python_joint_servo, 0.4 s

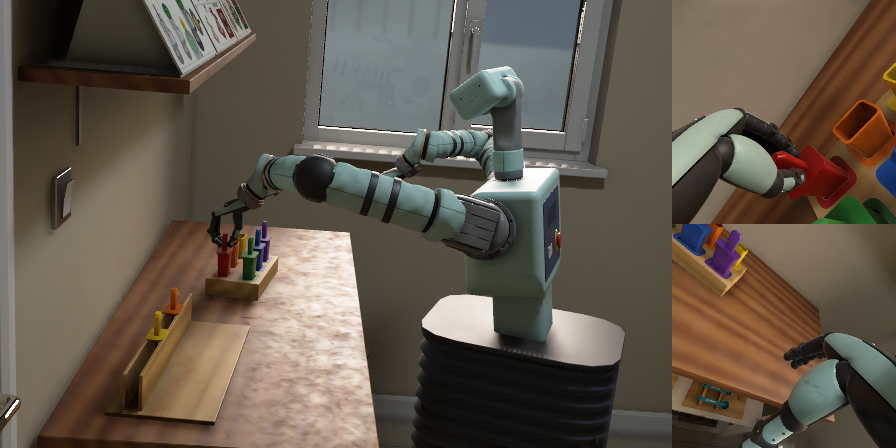R joints 71 89 -41 144 103 -100 106, 408 -231 164, 0 0 -100, 100 0 0, 81, tips 13 -10 103, 18 89 104, 3 90 105. L joints 107 49 -93 83 90 -78 99, 654 145 120, 1 3 -100, -98 -21 -2, 9, tips 14 -28 104, 21 -51 105, 6 -50 105. Torso joints 209. Base. Camera -235 1847 691, 33 -91 -26, -93 -36 8
right.servo_j([1.239, 1.559, -0.724, 2.510, 1.790, -1.741, 1.851])
right.gripper.move(0.081)
right.move_thumb(0.013, -0.010, 0.103)
right.move_index(0.018, 0.089, 0.104)
right.move_middle(0.003, 0.090, 0.105)
left.servo_j([1.859, 0.859, -1.626, 1.447, 1.568, -1.357, 1.721])
left.gripper.move(0.009)
left.move_thumb(0.014, -0.028, 0.104)
left.move_index(0.021, -0.051, 0.105)
left.move_middle(0.006, -0.050, 0.105)
torso.move(0.209)
base.move(0.000, 0.000, 0.000)

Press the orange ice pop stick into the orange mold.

right.servo_j([1.241, 1.556, -0.726, 2.511, 1.791, -1.745, 1.855])
left.servo_j([1.896, 0.998, -1.588, 1.508, 1.646, -1.395, 1.635])
left.gripper.move(0.017)
left.move_thumb(0.014, -0.025, 0.104)
left.move_index(0.021, -0.054, 0.105)
left.move_middle(0.006, -0.054, 0.105)
